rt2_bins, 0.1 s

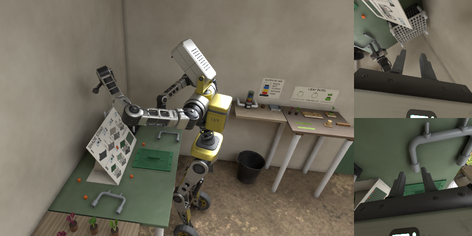R 351 -71 75, -10 40 -91, -95 -31 -3, 36. L 557 176 432, 26 -54 -80, 83 -29 47, 32. Base. Camera -225 1187 1073, 28 -79 -55, -93 -37 6

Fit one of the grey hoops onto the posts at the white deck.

0 127 129 124 129 131 124 170 127 130 132 125 129 131 180 128 128 128
